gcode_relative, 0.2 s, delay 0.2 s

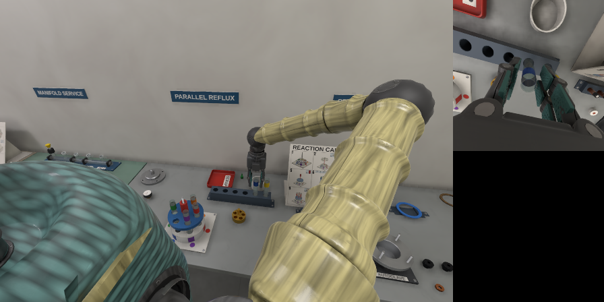R 777 -104 138, 0 -1 -100, 13 -99 1, 37. Base. Camera 24 -238 789, 79 29 -54, 32 -95 -4

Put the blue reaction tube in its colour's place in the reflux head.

G91 G1 X0.0 Y0.0 Z0.0 A0.0 B0.0 C0.0 S9.4
